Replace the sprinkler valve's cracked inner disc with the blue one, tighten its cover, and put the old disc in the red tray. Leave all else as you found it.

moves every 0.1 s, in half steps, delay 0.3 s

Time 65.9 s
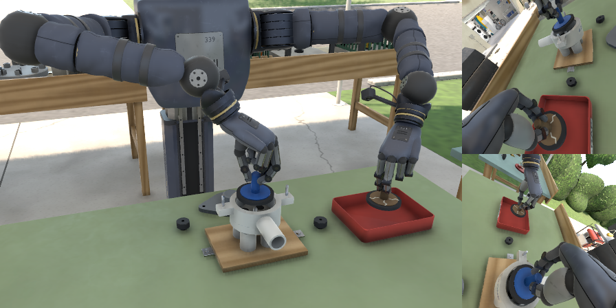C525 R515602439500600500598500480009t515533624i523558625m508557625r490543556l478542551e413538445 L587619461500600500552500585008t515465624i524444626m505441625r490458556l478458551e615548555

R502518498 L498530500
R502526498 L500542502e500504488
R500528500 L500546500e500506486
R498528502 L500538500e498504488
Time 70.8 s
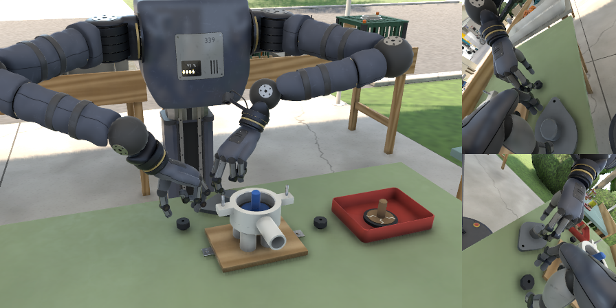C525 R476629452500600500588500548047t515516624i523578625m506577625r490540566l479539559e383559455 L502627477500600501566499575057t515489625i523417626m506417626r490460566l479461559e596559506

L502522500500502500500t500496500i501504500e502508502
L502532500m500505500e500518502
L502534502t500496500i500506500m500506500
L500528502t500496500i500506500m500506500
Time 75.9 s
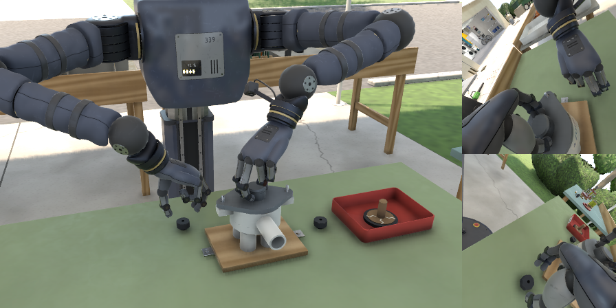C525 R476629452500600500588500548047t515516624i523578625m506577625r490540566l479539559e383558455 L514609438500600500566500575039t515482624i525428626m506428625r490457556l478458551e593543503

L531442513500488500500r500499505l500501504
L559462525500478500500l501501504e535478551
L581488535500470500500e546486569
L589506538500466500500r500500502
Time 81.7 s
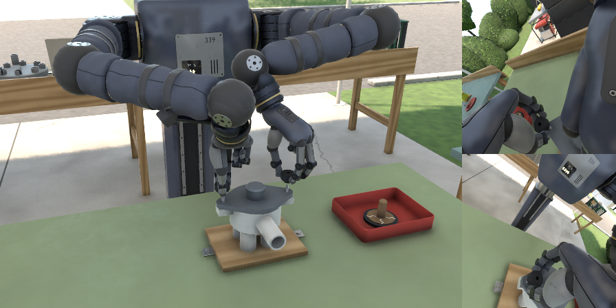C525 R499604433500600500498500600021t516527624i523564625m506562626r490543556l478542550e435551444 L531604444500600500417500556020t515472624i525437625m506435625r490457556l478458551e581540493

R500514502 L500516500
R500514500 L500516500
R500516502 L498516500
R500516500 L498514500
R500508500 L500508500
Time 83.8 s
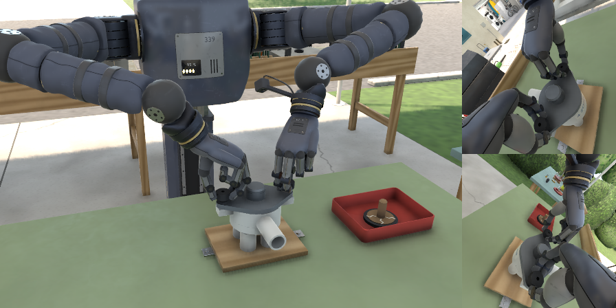C525 R499608434500600500598500518020t514527624i523563625m505562625r490543556l478542550e402546447 L531608444501600501543499590020t516472624i525438625m506436625r490457556l478458551e601539514

R498502502500560500500e505478503 L502504498500560500500
R500502502502562500500t505528490m500485493 L502504498498564500500
R500502502502566500500 L500502500498568502500
R500502502500566502500 L500502500500568502500t500472490m500511496
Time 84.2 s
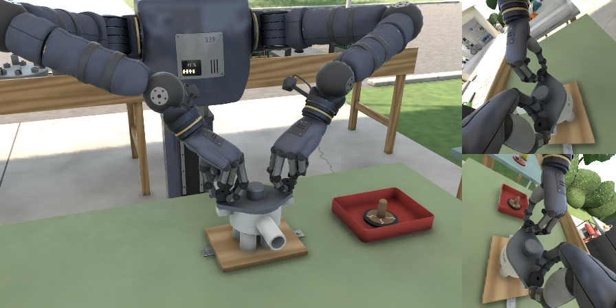C525 R499608434500600500596500471020t514528624i523563625m505562626r490543556l478542550e401533449 L531608444500600501579499561020t517472624i525438625m506436625r490457556l478458551e602541515

R501502504500580502500 L502504498500580500500e466528451
R501502504500598500500 L500504498500598500500
R501502504500608500500e593498487 L500504498500608500500e433518428
R502502502500610502500 L500504498500610500500
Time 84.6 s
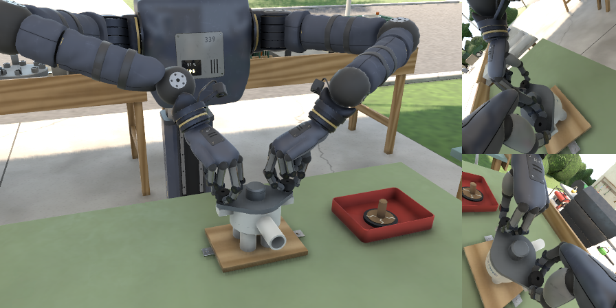C525 R499608433500600500570500429020t514528624i523563625m506562626r490543556l478542550e404534448 L531608444500600500599500515020t517472624i525438625m506437625r490457556l478458551e599549510

R503500504500598502500 L500502498500598500500e427504435
R503500504500580502500 L500502498502582500500
R503500504500550502500 L500502498502552500500
R503500504500520502500 L500502498500522500500
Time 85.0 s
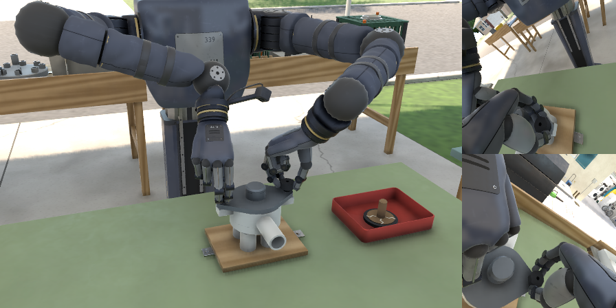C525 R499608433501600500498500400020t514528624i523563625m506563626r490543556l478542550e421534445 L531608444500600500580500441020t517472624i525438625m507436625r490457556l478458551e586553496

hold
Rt505527490i498485495
Rt505525492i498487496m500486494 Lt500475491i496515495m499510496
R502500502t502512497i499494498m500494497 L500502500500498500500t500488497i498507498m500505498
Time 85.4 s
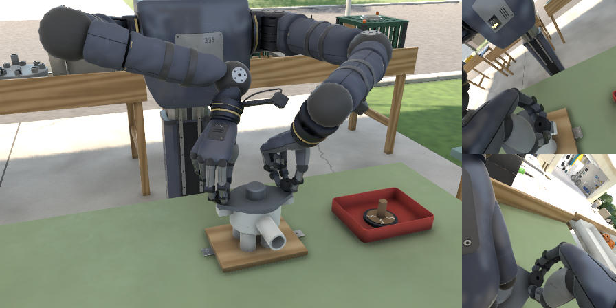C525 R499608433500600499468499405020t515528624i523564625m506563626r490543556l478542550e431536445 L531608444500600500558500419020t516472624i525438625m507436625r490457556l478458551e578553490

R502498500502496500500t499500500i500501500m500501500 L500500500500496500500t500501500i501500500m500499500
R502498500502472500500t499498500i500502500m500502500e478486502 L500500500500472500500t500502500i501498500m500498500e523496515
R502500500502438502500t499497500i500503500m500503500 L500502500500440500500t500503500i500497500m500497500
R500500500500414502500t500497500i500504500m500503500 L500500500498414500500t500503500i500496500m500497500e565498550
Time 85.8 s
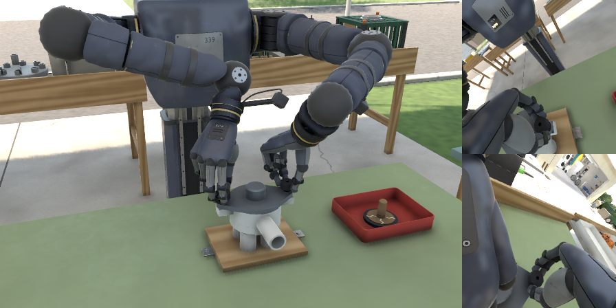C525 R499608433500600499469499405021t515527624i524564626m506563626r490543556l478542550e431536445 L531608444500600500559500419021t516472624i525437625m507436625r490457556l478458551e578553490

R500500500500400500500t500496500i500505500m500506500r500499502l500500502 L500500500498400500500t500504500i499494500m500496500r500501502l500501501
R498498500500394500500t500497500i500503500r500500504l500499503e402504510 L500498502500394500500t500502500i499495500r500502506l500502505e569486572
R496500501500394500500t500499500m500503500r500498504l501498506e417496516 L498498502500394502500t499500500i499497500r500501504l500501504
R498498500500408498500t500501500r500498506l500499503e440486516 L500498500498408502500r500503505l501502504
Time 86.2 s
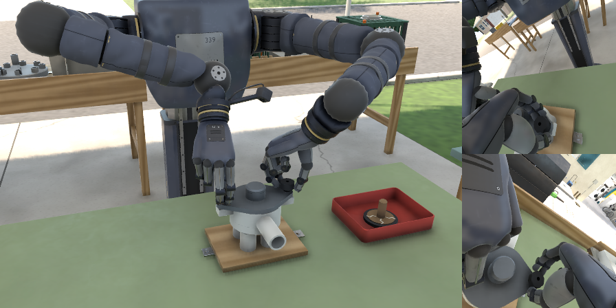C525 R499609433499600500518500402028t515524624i524568626m506567626r490543556l478542550e421534445 L531609444501600500590499457028t516476624i525433626m507432625r490457556l478458551e586553496

R500498500502426498500r500498505 L500498500498426502500i499500500r500502504l501501504e527460542
R500500498502436500500r500499505l500500502 L500500500498436500500l501501504
R499500496500440500500r500500502 L500500500500440500500r500500502
R499498496500442498500r500500502l500500503 L500498500500442500500r500500502e500448514
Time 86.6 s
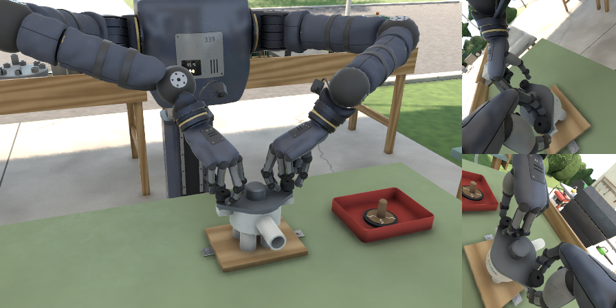C525 R499608434499600500580500439033t515522624i524570626m506571626r490541562l478540555e404533448 L531608444500600501596500529033t515477624i524429626m507430625r490460561l478461555e599548510

R500500498500442500500l500500502e487548492 L500498500500442500500l500500501
R500500500500442500500 L498500500500442500500r500499501e490460500
R498502500500442500500 L498502500500442500500r500499501e498492500
R500500500500436498500 L500500500500438500500
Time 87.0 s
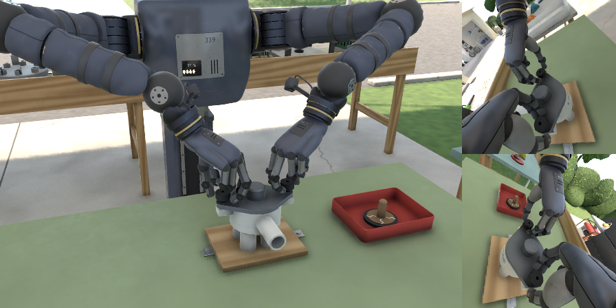C525 R499608433500600500598500480033t515523624i524570626m506571626r490540566l478540558e401533449 L531608444500600500573500568032t515477624i524429626m507429625r490461565l479461559e601538515

R502500502500432500500 L502498500500432500500
R500502502500428500500l501499501 L502498498500428500500
R500502500500414500500e561528486 L500500498500414500500
R500502498498400500500 L498500498500398500500
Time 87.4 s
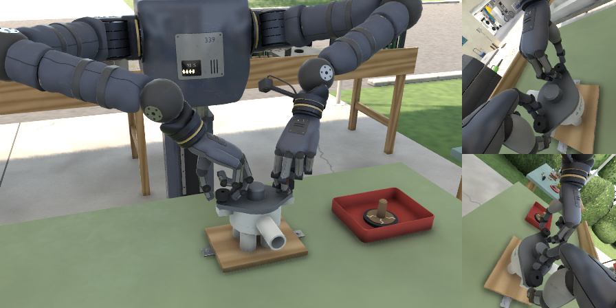C525 R499608433500600500596500526032t515523624i524570626m506571626r490540566l478540559e401545447 L531608444500600501536499593032t515477624i524429626m507429625r490460566l479461559e600534515

R500500500498392500500e602512489 L498500498500392500500e435496427
R500500502500394500500 L500500500500394498500
R500498500500408502500 L500500500500408498500e433502440
R500500500498428502500 L498500502502428500500
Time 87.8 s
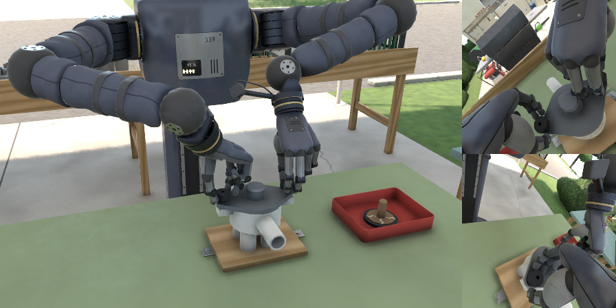C525 R499608433500600500558500581032t515523624i524570626m506571626r490540566l479539560e414553444 L531608444499600500468499595032t515477624i524429626m507429625r490460566l479461559e594535506

R500500500498460502500 L498500502502458500500
R500500500498486502500
R500500500498498500500
hold
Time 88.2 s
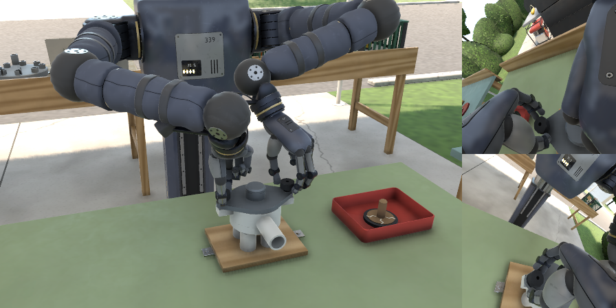C525 R499608433501600501500499600032t515523624i524570626m506571626r490540566l479539560e433554444 L531608444500600500419500559032t515477624i524429626m507429625r490460566l479461559e580535493

Rt500505500i500495500m500495500 Lt500496500i500505500m500504500
R500500500500502500500i500494500m500494500 Lt500495500i500506500m500505500
R498500500500504500500t500505500i500494500m500494500 L502500500500502500500t500495500i500506500m500505500
R498500500500504500500t500500499m500494500 L500500500500506500500t500495500i500506500m500505500
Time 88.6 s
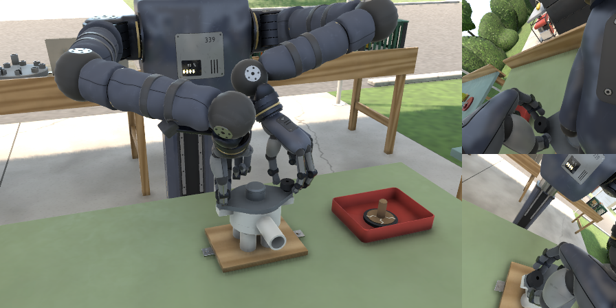C525 R499608433500600500497500600032t515523624i524570626m506571626r490540566l479539560e435554444 L531608444500600500418500557032t515477624i524429626m507430625r490460566l479461559e579536492

R500500500500506500500t500502499m500498499 L500500502500506500500t500494499i500503499m499502499
R500500498500510500500t502513497i499493498m500494497r500500498l500500499e492494499 L500500502500508500500t501484495i499508497m499507497r500500498l500499498
R500500498500516500500t503524493i498489496m500490495r500500497l500500497e488492498 L500500500500518500500t502474490i498512495m499511494r500500497l501500497
R500500500500542500500t503527491i498486495m500487494l501500497 L500500500500542500500t502472489i498514495m500513495
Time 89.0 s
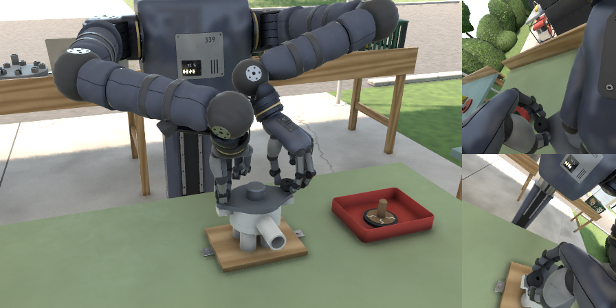C525 R499608434500600500500500600025t514525624i524565626m506565627r490540566l479539560e434554444 L531608444500600500419500559024t515473625i524435626m507434626r490460566l479461559e579536493

R500500500500570500500t504528490i498485495m499485494r500500497 L500500500500568500500i498515495r500500497l501499497e547492541
R500500500500590500500m499486494r500500497l501501497 L500498500500590500500r500500497l501499497
R500498500500600500500e400488506 L500498500500602500500t502473490e568498570
R500498500500604498500r500500497 L500500500500604502500m499513495r500500497l500500498
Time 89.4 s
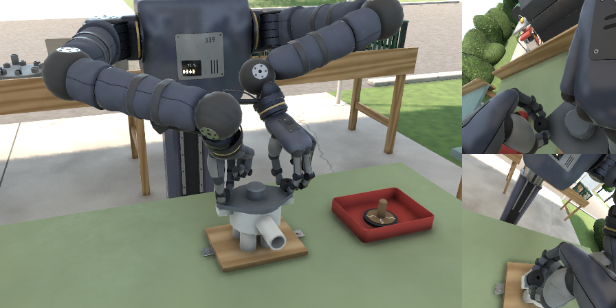C525 R499609433500600500524500597021t514528624i524564625m507565625r490540563l479539557e430553443 L531609444500600501435500576021t516471624i524436625m506435625r490460563l479461557e583535495

R500500500500602498500r500500497l500500498e413470516 L500500500500600502500e544490560
R500498500500586498500 L500500500500586502500i497514496r500499497l500500498
R500498500500568498500t505527490r500501497l500500498e463454512 L500500500498570502500e512482526
R500498500500560500500 L500500500498562502500
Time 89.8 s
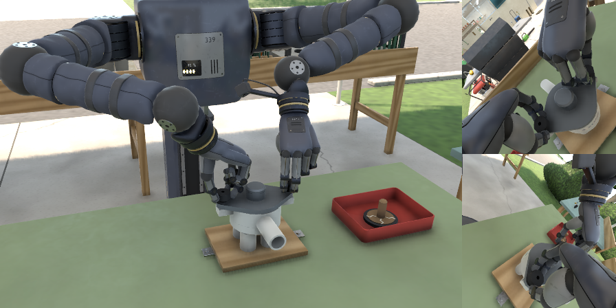C525 R499609433499600500584501554021t514528624i525564625m506564625r490540560l479540554e410551444 L531609444500600501505499600021t515471624i525436625m506435625r491460560l479460554e596535509

R500498500500560500500e490440512 L500500500500558500500r499499498l500499499
R500498500500558500500t505527490r499501499l500501499 L500500500500556500500e511534502
R500498500500556500500e508448509 L500500500500556500500e516566501
R500498500502556500500e503480504 L500500500500558500500e512574496
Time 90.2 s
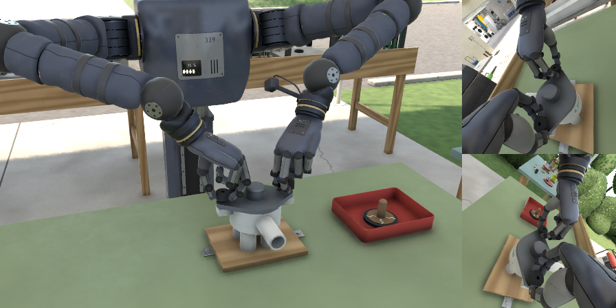C525 R499609433499600500600501505020t514528624i525564625m506564625r491541557l479540552e401542447 L531609444500600501555500583021t515471624i524436625m506435625r491459558l479460552e599531515

R500500500502562500500t505527490r500502499l500501499e497514496 L500500500500562500500r500498499l500499499
R500500500500570500500 L500500500500570500500
R500498500498576500500 L498500500498576500500
R502498500498586500500 L500500500498586500500
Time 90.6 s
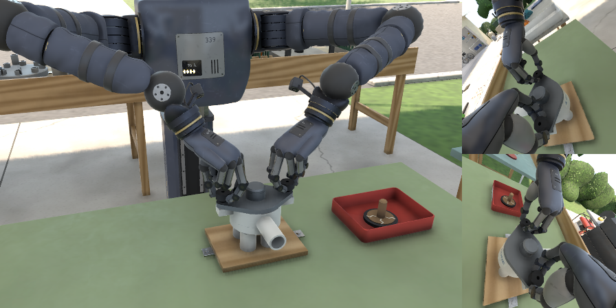C525 R499609433499600501593501463020t514528624i525564625m506564625r490542557l478541551e401532449 L531609444500600501585500553021t515471624i524436626m506435625r490458556l479459551e602542515

R502498500500600500500e568502485 L500500500500598500500e449522435
R500498498500606498500 L498500500500606500500
R500498498500608500500e596500490 L498500500500608500500e428506429
R502498500500596502500 L498498500500596498500
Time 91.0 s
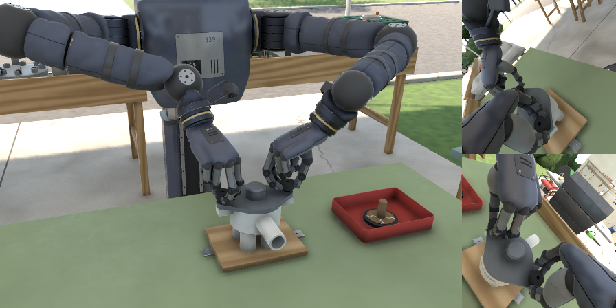C525 R499609434500600500554500416020t514528624i525564625m506564625r490543556l478542551e406535447 L531609444500600500600500495021t515471624i524436626m506435625r490457556l478458550e597551507

R500498500500578502500 L498498500500578498500
R500498500500550500500e543502501 L498498502500550498500
hold
Rt507528490i497486495 L498498502
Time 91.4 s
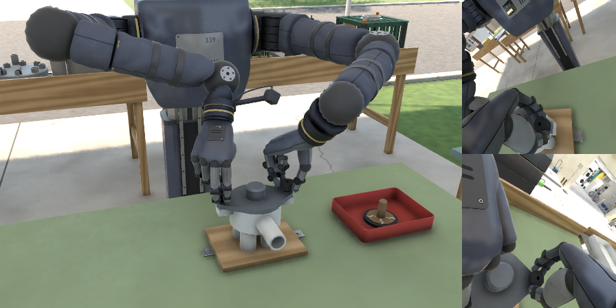C525 R499609433500600500483500401020t514528624i525563625m506564625r490543556l478542551e425536445 L531609444499600500570501428021t515472624i524436626m506435625r490457556l478458550e583554493

R500498500500502502500
hold
Rt506525491i497487495m500489495 Lt501475491i498513496m500510496
R500498500500498500500t502512497i499494498m500495498 Lt500488497i499506498m500505498
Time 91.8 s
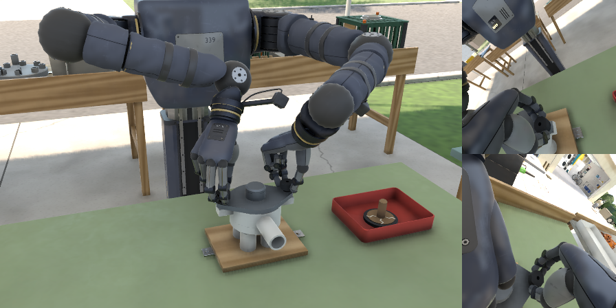C525 R499609433500600500469500405020t514528624i524564625m506564625r490543556l478542551e431536445 L531609444499600501558501419021t515472624i524436625m506436625r490457556l478458550e578554490

R500498500500496500500t499500500i501500500m500501500 L498500502500496498500t500501500i500499500m500499500
R500498498502472500500t500498500i501501500m500502500 L498500500500472498500t500502500i500498500m500498500e521496517
R500500498502440500500t500497500i500503500m500503500 L500500500498440498500t500502500i500497500m500497500
R500500500500414500500t500497500i500504500m500504500 L502500502498414498500t501503500i500496500m500496500e568496554
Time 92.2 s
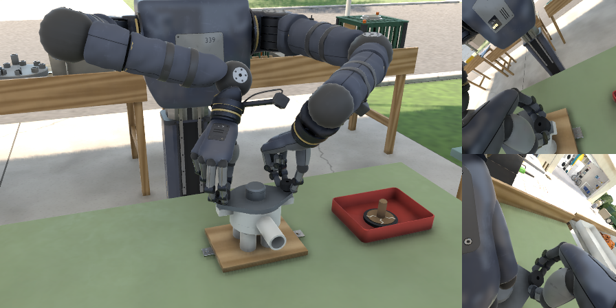C525 R499609433500600500469499405022t515528624i524564625m506564625r490543556l478542551e431536445 L531608444499600501558501419022t515473624i524436625m506435625r490457556l478458550e578554490

R498500502500398500500t500498500i499505500m500504500r500499502l500499501e406496507 L502500502500398500500i500495500r500501502l500501501
R498500502500394500500r500498506l500498505 L500498500500394500500t500502500m500497500r500502506l501502505
R498500502500394500500r500499504l500498504e415500514 L500500500498394500500i500498500r500502504l500502504e560480571
R498502500502406500500t501500500r500497505l501499506e440486516 L500500500498406500500r500503504l501502506
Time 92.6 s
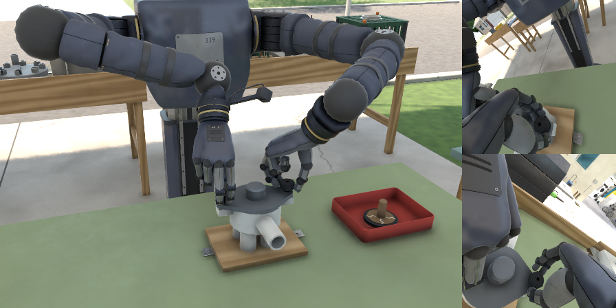C525 R499609433499600500518500402029t515523624i525568625m506568625r490543556l478542551e421535445 L531609444501600500590499457029t515476624i524432626m506432625r490457556l478458550e586553496

R498500500502424498500r500498504 L500498500498424502500r500502504e529464544
R500500500502434498500t500501500l501500504 L500500500498434500500l501500504
R500498498500438498500r500500502l500500502 L502500500500438500500t500499500l500500502e508450521
R500500498500440500500r500500502 L500500500500440500500r500500502l500500502
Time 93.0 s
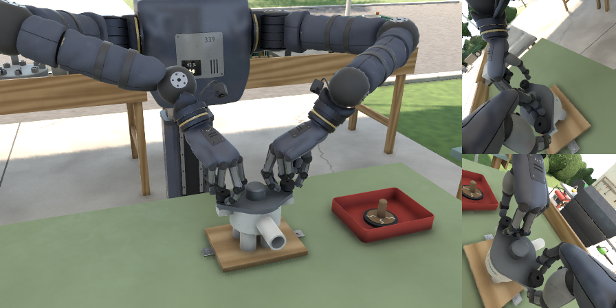C525 R499609433499600500580501440032t515523624i524570625m506570625r490540562l478539556e404534448 L531609444500600501596499529033t515477624i524429626m506430625r490460561l478461556e599549510

R500500498500442500500l500500501e491546493 L498500500500440500500
R500500498500442500500r500501501 L498500502500442500500e494474501
R498502500500438500500r500501501 L500500502500440500500r500499501e500500500
R500500502500432498500 L502500500500434500500
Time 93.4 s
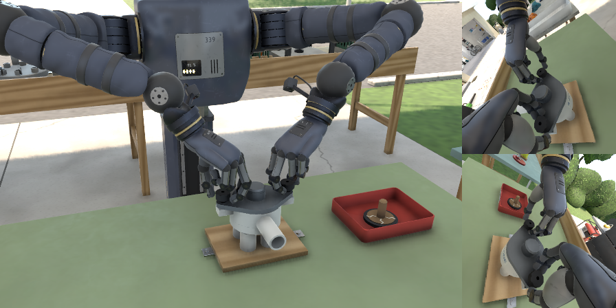C525 R499608433499600500598501482031t515523624i524570625m506570625r490539565l478539559e401534449 L531609444500600500572500569032t515477624i524429626m506430625r490461565l478461559e601539515

R500500502500430500500 L502500498500430500500
R500500500500424500500 L500498498500422500500
R500500500500408500500 L498498498500408500500e463500449
R500502500500396500500 L498500498500396500500
